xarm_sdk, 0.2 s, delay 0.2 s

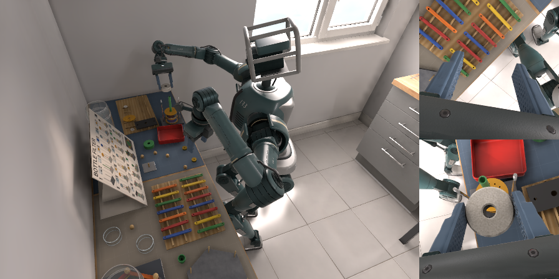R 499 -280 217, -19 58 -79, 95 31 -1, 54. L 303 287 342, 13 -11 -99, -64 -77 0, 59. Base. Camera 268 934 979, -1 -72 -69, -100 0 2
right.set_servo_cartesian([498.5, -280.5, 216.6, -179.6, -37.7, 107.9])
right.set_gripper_position(415)
left.set_servo_cartesian([302.8, 286.8, 341.6, 179.8, -9.8, -39.8])
left.set_gripper_position(457)
base.move(0.0, 0.0, 0.0)

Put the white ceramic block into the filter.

right.set_servo_cartesian([487.4, -258.3, 212.0, -179.6, -37.7, 107.8])
right.set_gripper_position(386)
left.set_gripper_position(455)
base.move(0.3, -0.1, 0.0)
